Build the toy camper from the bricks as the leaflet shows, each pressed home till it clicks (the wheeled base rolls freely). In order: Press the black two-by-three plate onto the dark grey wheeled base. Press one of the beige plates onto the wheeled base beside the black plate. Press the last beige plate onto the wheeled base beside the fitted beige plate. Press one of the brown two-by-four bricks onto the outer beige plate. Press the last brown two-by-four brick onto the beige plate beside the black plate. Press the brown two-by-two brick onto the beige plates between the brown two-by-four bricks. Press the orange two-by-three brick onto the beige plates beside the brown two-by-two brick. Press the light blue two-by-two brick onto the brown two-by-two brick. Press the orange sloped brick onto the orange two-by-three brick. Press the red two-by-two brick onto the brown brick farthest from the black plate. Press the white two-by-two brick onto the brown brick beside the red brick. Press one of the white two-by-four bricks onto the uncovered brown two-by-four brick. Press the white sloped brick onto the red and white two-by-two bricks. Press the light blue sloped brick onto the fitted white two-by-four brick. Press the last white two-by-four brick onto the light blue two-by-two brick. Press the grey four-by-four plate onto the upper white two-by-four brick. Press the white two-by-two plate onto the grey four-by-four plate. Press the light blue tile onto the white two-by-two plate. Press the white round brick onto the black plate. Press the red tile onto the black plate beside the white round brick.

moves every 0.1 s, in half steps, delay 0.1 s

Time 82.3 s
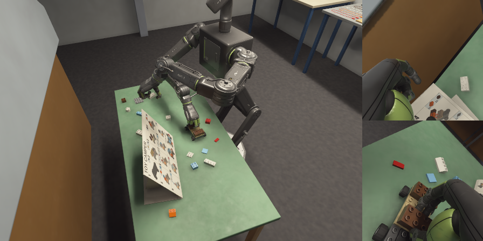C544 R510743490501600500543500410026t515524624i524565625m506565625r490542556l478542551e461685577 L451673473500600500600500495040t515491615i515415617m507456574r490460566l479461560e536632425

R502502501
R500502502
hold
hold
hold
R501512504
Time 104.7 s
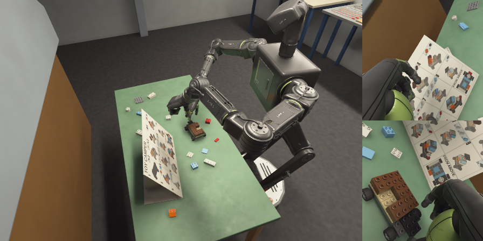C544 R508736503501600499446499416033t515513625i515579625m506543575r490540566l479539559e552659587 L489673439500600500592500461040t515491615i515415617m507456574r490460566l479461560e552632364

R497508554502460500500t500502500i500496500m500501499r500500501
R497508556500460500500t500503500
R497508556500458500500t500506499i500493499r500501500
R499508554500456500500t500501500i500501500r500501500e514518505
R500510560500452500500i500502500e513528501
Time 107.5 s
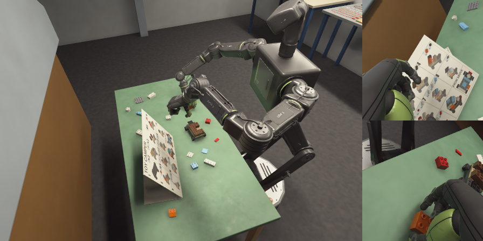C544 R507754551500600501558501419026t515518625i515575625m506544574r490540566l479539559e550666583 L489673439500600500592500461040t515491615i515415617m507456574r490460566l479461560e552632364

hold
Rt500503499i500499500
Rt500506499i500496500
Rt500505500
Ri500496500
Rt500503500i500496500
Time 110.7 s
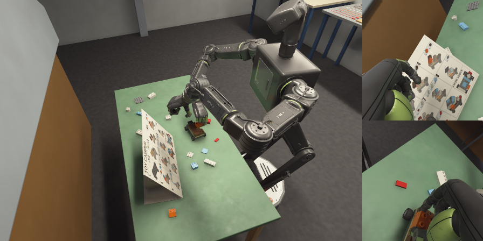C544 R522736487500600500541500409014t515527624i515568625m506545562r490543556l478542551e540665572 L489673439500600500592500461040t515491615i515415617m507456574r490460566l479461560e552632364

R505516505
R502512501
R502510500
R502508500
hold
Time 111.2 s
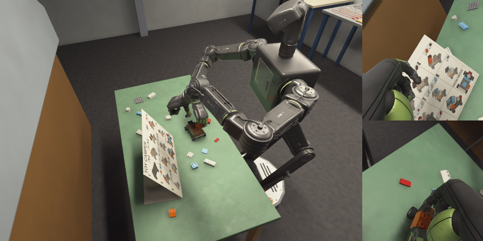C544 R522740488500600500543500410014t515527624i515568625m506545562r490543556l478542551e540667572 L489673439500600500592500461040t515491615i515415617m507456574r490460566l479461560e552632364

hold
hold
R502506500500498500500
R502516500
R500514498
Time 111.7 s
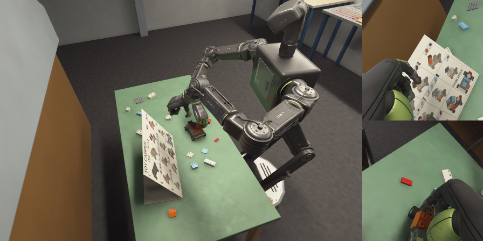C544 R522742488500600500543500410014t515527624i515568625m506545562r490543556l478542551e540668571 L489673439500600500592500461040t515491615i515415617m507456574r490460566l479461560e552632364

R500508498
R502504500498500500500
R502504500
hold
hold
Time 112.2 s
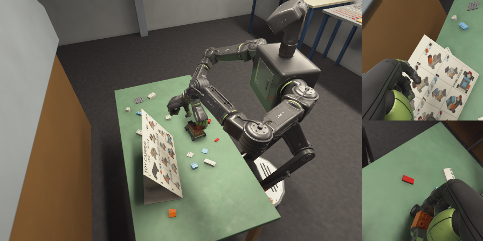C544 R522744487500600499543499410014t515527624i515568625m506545562r490543556l478542551e540669571 L489673439500600500592500461040t515491615i515415617m507456574r490460566l479461560e552632364

hold
R500498500t501518495i502481495
Rt500506499i501494499
Rt500499500i500501500
R500496500t500497500i500503500
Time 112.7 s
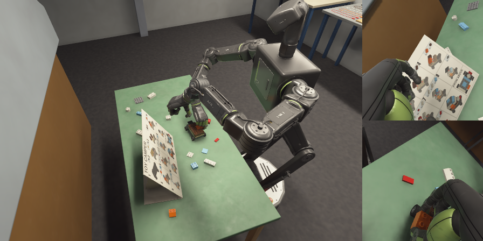C544 R522744488500600499543499410016t515526624i515569625m506545562r490543556l478542551e540669571 L489673439500600500592500461040t515491615i515415617m507456574r490460566l479461560e552632364

R502480500t500495500i500505500
R504464499500498500500t500493500i500506500m500499505r500500503l500498503
R503462495500492500500i500503500m500498507r500499504l500499503
R502470491502484500500t500497500m500498507r500498507l501498506
R501484485502472500500m500500506r500499504l501499504e474492469
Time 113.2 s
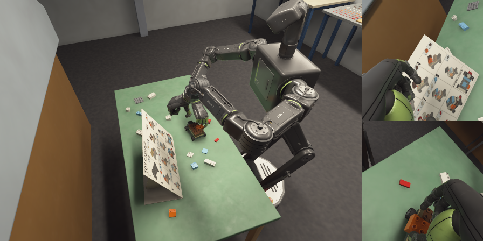C544 R522736486500600499551500414025t515519624i515575625m506543570r490541562l478540556e539666571 L489673439500600500592500461040t515491615i515415617m507456574r490460566l479461560e552632364

R499496480502464500500m500501504r500500503l500500503
R499500478502460500500m500501503r500500502l500500502
R501500477500458500500r500500502
R502500481500462500500r500500502
R501500485502470501500l501500501
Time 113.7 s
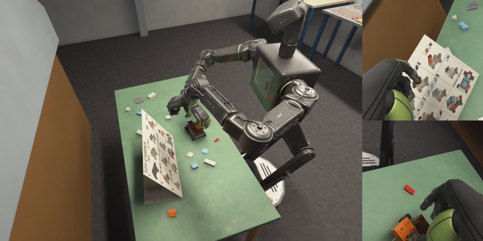C544 R522737481500600500579500438026t515518624i515575625m506544574r490541565l478540558e532667558 L489673439500600500592500461040t515491615i515415617m507456574r490460566l479461560e552632364

R502498491502482501500r500499501
Rl500499501
R502498501500500500500
hold
hold
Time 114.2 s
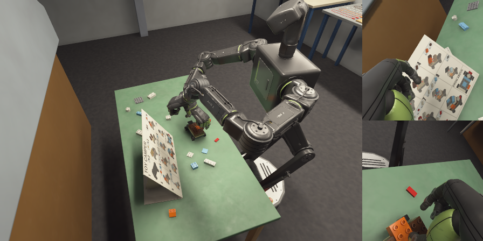C544 R522737480500600500582500442026t515518624i515575625m506544574r490540566l478539560e531667555 L489673439500600500592500461040t515491615i515415617m507456574r490460566l479461560e552632364

hold
R502500500
R502500501
hold
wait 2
R502510501
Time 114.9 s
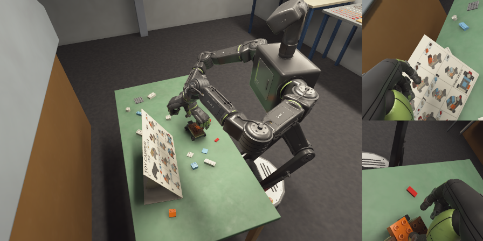C544 R522737480500600500582500442026t515518624i515575625m506544574r490540566l478539560e531668556 L489673439500600500592500461040t515491615i515415617m507456574r490460566l479461560e552632364

R503520503
R503526503
R502526501
R502528501
R503530503
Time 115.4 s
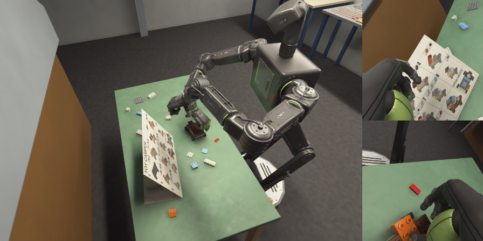C544 R522741480498600501581502442024t515520623i515575625m506544574r490540566l478539560e531670554 L489672438500600500592500461040t515491615i515415617m507456574r490460566l479461560e552632364

R503530505e503510495
R504528507t499498502e501508496
R504518509t499497502
R504508509t499496502
R504502507t500496502
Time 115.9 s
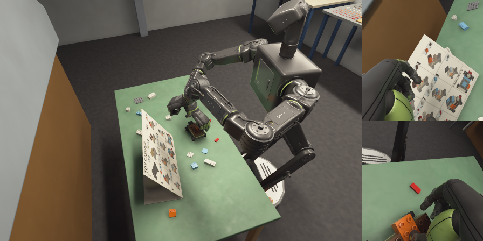C544 R521741481498600502581503442025t515520624i515575625m506544574r490540566l478539560e531669555 L489673438500600500592500461040t515491615i515415617m507456574r490460566l479461560e552633364

R505498503
R504496501t499498501
R504494501
R502492501t499500500
R502490500t500501499
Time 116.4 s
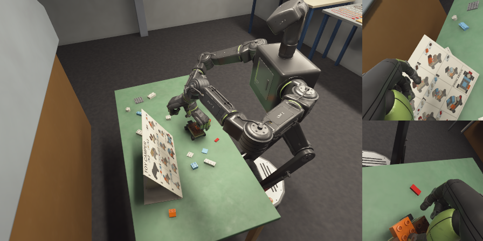C544 R522740481500600501581501442028t515517626i515575625m506544574r490540566l478539560e531669555 L489673439500600500592500461040t515491615i515415617m507456574r490460566l479461560e552632364

R502484500t500502499
R502480500
R502484500
hold
R502498501
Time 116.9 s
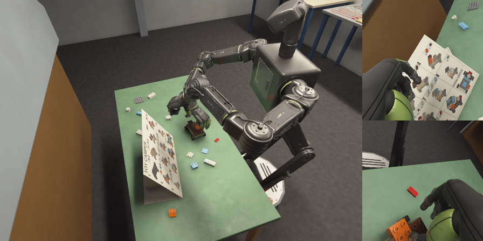C544 R522737481500600500582500442026t515519625i515575625m506544574r490540566l478539560e531667556 L489673439500600500592500461040t515491615i515415617m507456574r490460566l479461560e552632364

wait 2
Lt500502502i499497502
Lt503509507i499491507
Lt500515508i500487508
Lt497515505i501487504
Lt499511501i501493501
Li500494499
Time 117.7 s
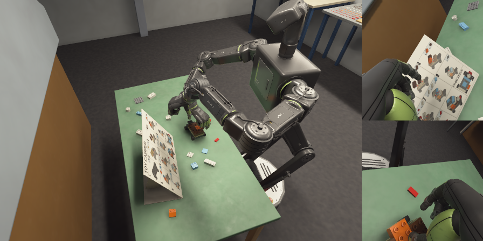C544 R522737481500600500582500442026t515519625i515575625m506544574r490540566l478539560e531667556 L489673439500600500592500461065t514508624i515399625m507456574r490460566l479461560e552632364

Lt500503499i500497499
hold
hold
Lt500501500
hold
hold
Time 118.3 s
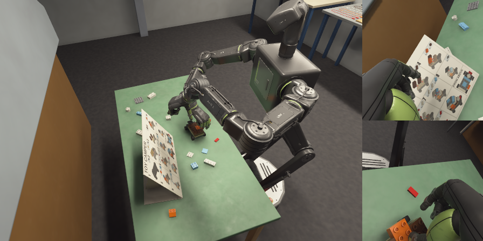C544 R522737481500600500582500442026t515519625i515575625m506544574r490540566l478539560e531667556 L489673439500600500592500461071t515513623i515397625m507456574r490460566l479461560e552632364

hold
hold
R499490529 L507522494500508500500t500494502i500506501
R495480563 L513550486500516500500t500488502i500512501
R492470593e527470568 L520578479500522500500i500510500
R490464610e535464574 L523594476500528500500t500489500i500506499
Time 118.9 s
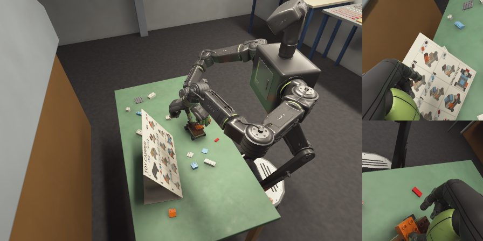C544 R521735490500600500581500442026t515519625i515575625m506544574r490540566l478539560e534664565 L490680437500600500588500453057t515504625i515408627m507456574r490460566l479461560e555638361

R488462618e543466574 L524604473500532500500t500491499i500507499
R491464613500500498500e542470564 L524606472502532501500t500491499i500510499
R493470590 L523606470502532501500t500490500i500511500
R495478563 L525608469500532500500t500489500i500505500
R497488532 L523606470500532500500t500496500i500505500
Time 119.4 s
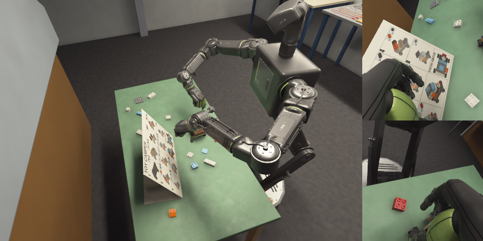C544 R518726518500600499581500442026t515519625i515575625m506544574r490540566l478539560e545656581 L496709429500600500571500429035t515488624i515421625m507456574r490460566l479461560e563652355

L523606470500532500500t500498500i500503500e514540499
L522602472500532500500t500498500e509540504
L521596474500530502500i500503500r500500499e508544508
L518576479500524502500t501491499i501509499m500500497r500500498l500500498
L513550486500516502500t500499500i500499500m499500500r500499500l500501500
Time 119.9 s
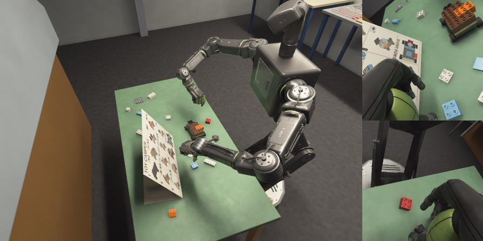C544 R517725520500600500581500442026t515519625i515575625m506544574r490540566l478539560e545656582 L502739421500600500546500411024t515481624i515428625m507456574r490460565l479461559e566663356

L509524494t500501500r500500501l500500501
R502498501 L504506499500502500500l500500501
hold
hold
hold
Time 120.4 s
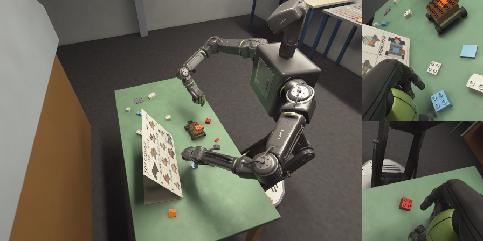C544 R517725521500600500581500442026t515519625i515575625m506544574r490540566l478539560e545656582 L503743421500600500543500410027t515482624i515425625m506456574r490460566l479461560e567665356

hold
L501498498
hold
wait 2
L509518504498502500500
L516538508
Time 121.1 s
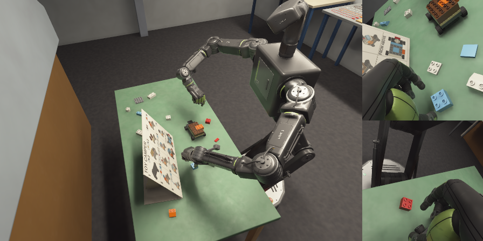C544 R517725521500600500581500442026t515519625i515575625m506544574r490540566l478539560e545656582 L504746421500600500542500409027t515482624i515425625m506456574r490460566l479461560e567666357

L514544507
L507536502
L504520501
hold
hold
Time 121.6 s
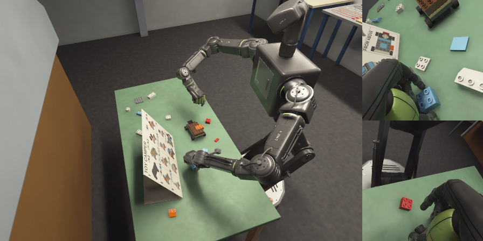C544 R517725521500600500581500442026t515519625i515575625m506544574r490540566l478539560e545656582 L505752422500600500542500409027t515482624i515425625m506456574r490460566l479461560e567670359

hold
Lt500494500i500505500
hold
Li500505500
Lt500496500i500505500
Lt500496500i500505500
Li500505500
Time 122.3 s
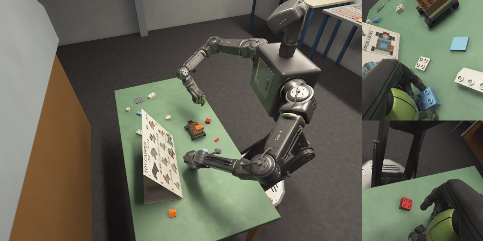C544 R517725521500600500581500442026t515519625i515575625m506544574r490540566l478539560e545656582 L505752422500600500542500409017t515475624i516431626m506456574r490460566l479461560e567670359

Lt500496499i500506499r500500499
Lt501486496i502515495m501500497r500500497l500500498
Lt502477493i503523492l501500497
Lt502475492i503523492m500500497r500500497
L503486503t502474492i503524492m500500497r500500497l501499497
L502464508m500500497r500500497
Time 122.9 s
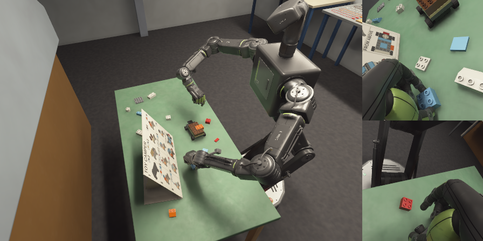C544 R517725521500600500581500442026t515519625i515575625m506544574r490540566l478539560e545656582 L505751422500600500542500409014t515474624i515433625m506456570r490460562l479461556e567670358

L503450530m500500497r500500497l500500498e485472497
R502498500 L504450569500502500500i504524491m500500497r500500497l500500498e466474514
L505456598
L504460610m500500497r500499498l500499498
L505462612
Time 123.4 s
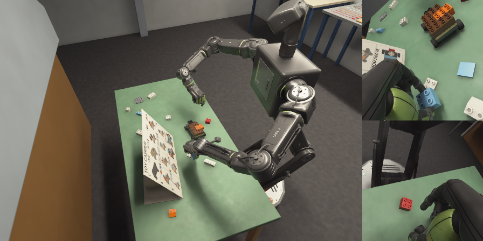C544 R517725521500600500581500442026t515519625i515575625m506544574r490540566l478539560e545656582 L506739441500600499541500409014t515474624i515433625m507456566r491460558l479460553e558665364

L507464612502502500500
L507462612m500499498r499499499l500499499e450498564
L509464611e450496572
L507468605
L505476596r500499499
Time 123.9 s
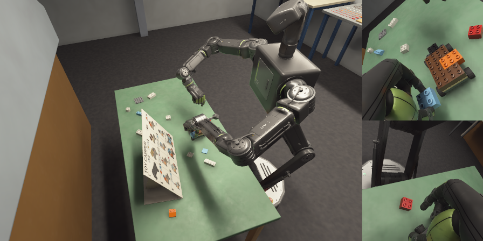C544 R517725521500600500581500442026t515519625i515575625m506544574r490540566l478539560e545656582 L507731469500600500540500409015t515474624i515433625m507455563r490459557l478459552e545665381

L505494571500502500500
L505518536
L504526509
hold
L501500498
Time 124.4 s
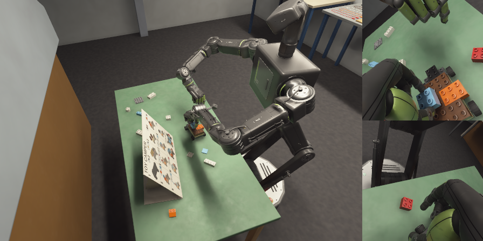C544 R517725521500600500581500442026t515519625i515575625m506544574r490540566l478539560e545656582 L507733482501600500540499408015t515474624i515433625m507455563r490458556l478458551e542668390

hold
hold
L500508502
L499518502500502500500
L500516500
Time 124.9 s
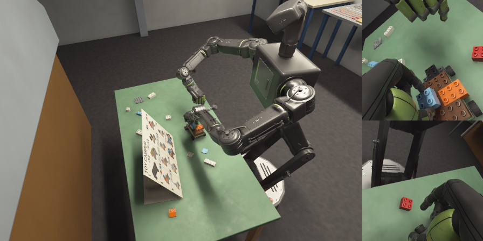C544 R517725521500600500581500442026t515519625i515575625m506544574r490540566l478539560e545656582 L507735482501600500539500408015t515474624i515433625m507455563r490458556l478458551e542669391

L502508500
L502504500
L501504498
hold
hold
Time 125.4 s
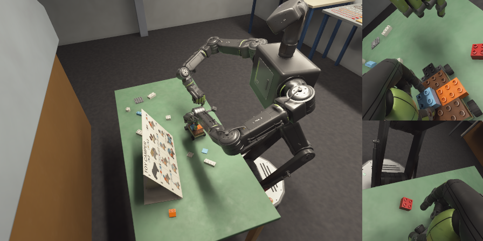C544 R517725521500600500581500442026t515519625i515575625m506544574r490540566l478539560e545656582 L507737482501600500539500408015t515474624i515433625m507455563r490458556l478458551e543670392

hold
L501496498498500500500
L501494498t501475491r500499499
L504494499
hold
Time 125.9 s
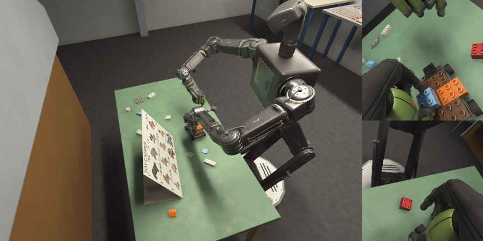C544 R517725521500600500581500442026t515519625i515575625m506544574r490540566l478539560e545656582 L507736482500600499539499408014t514473624i515433625m507455563r490457556l478458551e542669392

L503498497
L501500498
L501502498
L502504500
hold
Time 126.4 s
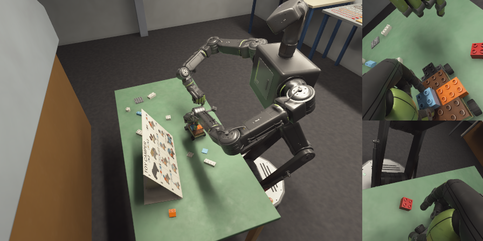C544 R517725521500600500581500442026t515519625i515575625m506544574r490540566l478539560e545656582 L506737482500600499539499408014t514473624i515433625m507455563r490457556l478458551e543670392

hold
hold
L503496497
L503494497
L504494499500496500500
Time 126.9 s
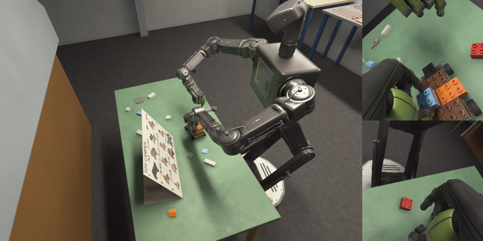C544 R517725521500600500581500442026t515519625i515575625m506544574r490540566l478539560e545656582 L507737482500600499539499408014t514473624i515433625m507455563r490457556l478458551e543670392

L504496499500494502500
L504498499
L501500498500498500500
L502502500
L504504499
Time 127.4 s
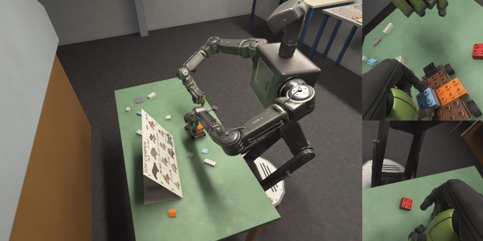C544 R517725521500600500581500442026t515519625i515575625m506544574r490540566l478539560e545656582 L507737482500600499542499409014t514473624i515433625m507455563r490457556l478458551e543670392

hold
hold
hold
hold
hold
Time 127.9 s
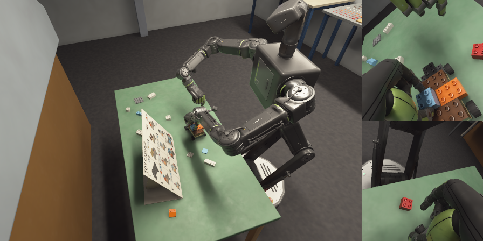C544 R517725521500600500581500442026t515519625i515575625m506544574r490540566l478539560e545656582 L507737482500600499542499409014t514473624i515433625m507455563r490457556l478458551e543670392

L502510500
L502518500e499502506
L503522497
L503524495
hold
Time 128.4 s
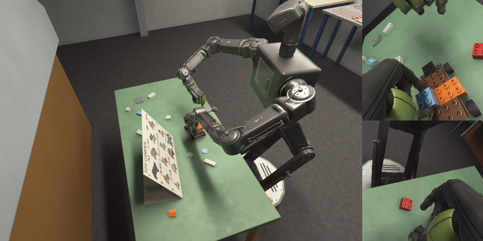C544 R517725521500600500581500442026t515519625i515575625m506544574r490540566l478539560e545656582 L506739483499600500542500409014t514473624i515433625m507455563r490457556l478458551e543670392

Lt503476493
L504510493
L506502492
L505502495
hold
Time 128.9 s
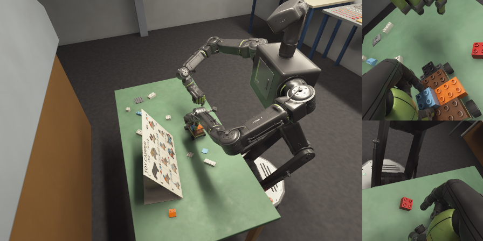C544 R517725521500600500581500442026t515519625i515575625m506544574r490540566l478539560e545656582 L507738482500600499542499409015t514474624i515434625m507455563r490457556l478458551e543670392

hold
hold
L503502497t502487497i502512497
L503500497t501500500i500501500
Lt500502500i500498500
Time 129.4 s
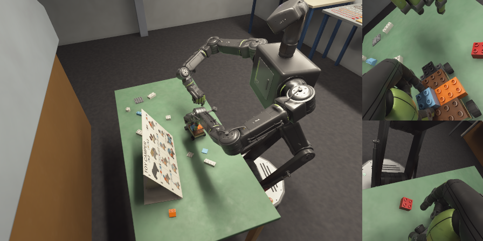C544 R517725521500600500581500442026t515519625i515575625m506544574r490540566l478539560e545656582 L507738482500600499542499409016t514475624i515433625m507455563r490457556l478458551e543670392

L503496497t500504500i500496500
L503474495t500507500i500493500m500501503r500501502l500501502
L500454484500496500500t501506500i500493500m500501507r500503503l500501504
L495460448500486500500t501503500i500497500m500502507r500502506l500501503
L495478411500476500500m500500506r500501504l501502503
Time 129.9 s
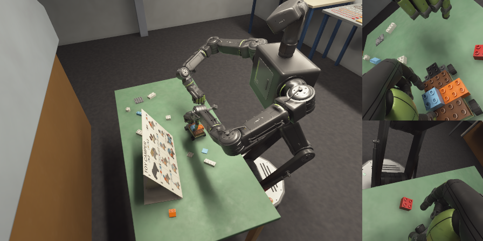C544 R517725521500600500581500442026t515519625i515575625m506544574r490540566l478539560e545656582 L506731474500600499548499412026t515482624i515425625m507457570r490460561l478460555e544667386

L493490386500468500500m500500505l501502503
L493498380500466500500r500500502l501501503e549490416
L495500380500466500500r500500502e553488421
L497496379500466500500r500500502l500500502e558488426
L499496379500466500500r500500502e563488431
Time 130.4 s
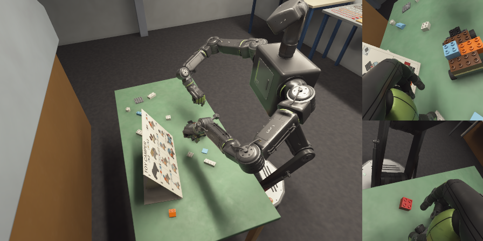C544 R517725521500600500581500442026t515519625i515575625m506544574r490540566l478539560e545656582 L504730442500600499574500432026t515482624i515425625m507457574r490460564l479461559e558664363

L501496378500466500500r500500502e567484436
L507496379500468500500
L507494379500468500500
L509492378498466499500
L512492380500466498500
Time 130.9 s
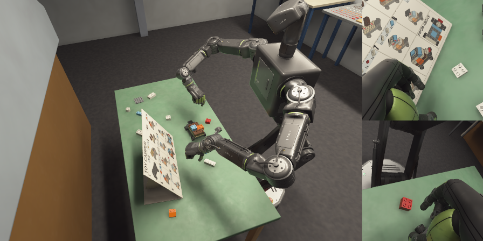C544 R517725521500600500581500442026t515519625i515575625m506544574r490540566l478539560e545656582 L506729408501600499591499459026t515482624i515425625m507457574r490460566l479461559e578659348

L512492382500468500500i500499500
L512492380498468500500
L512492380498466500500
L510492380500466500500e549472482
L506494381500468500500e540474486
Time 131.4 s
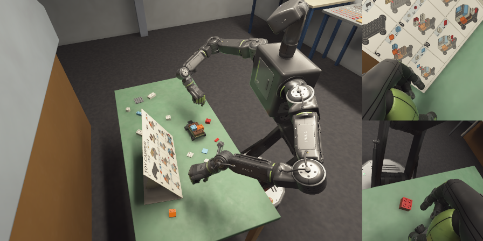C544 R517725521500600500581500442026t515519625i515575625m506544574r490540566l478539560e545656582 L509728379501600500599499486027t515482624i515424625m507457574r490460566l479461559e595652340

L498498383500468500500e527480491
L481506389500470500500e506496499
L459516401498472500500
L431532437498482500500
L407540471499492502500
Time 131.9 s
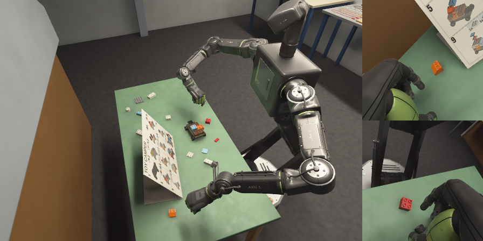C544 R517725520500600500581500442026t515519625i515575625m506544574r490540566l478539560e545656582 L497733350501600501599499512027t515482624i515424625m507457574r490460566l479461559e593653341

L398546502499500502500
L403544524498504500500
L425534529498506500500
L448522523
L474510512499502502500e464508523
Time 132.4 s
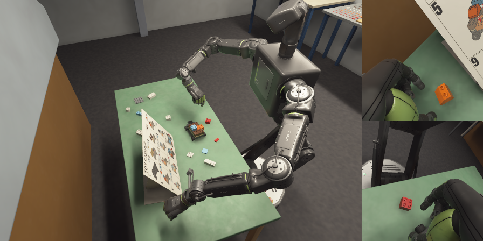C544 R517725521500600500581500442026t515519625i515575625m506544574r490540566l478539560e545656582 L478742354501600500599499510027t515482624i515424625m507457574r490460566l479461559e572663352

L491502506
hold
hold
hold
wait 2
L503498503
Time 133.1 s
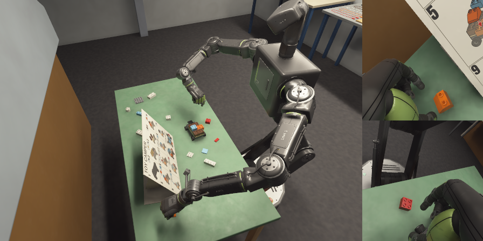C544 R517725521500600500581500442026t515519625i515575625m506544574r490540566l478539560e545656582 L476743355500600500600500510027t515482624i515424625m507457574r490460566l479461559e570663353

hold
hold
hold
L501518512
L501538520500502500500
L502542518
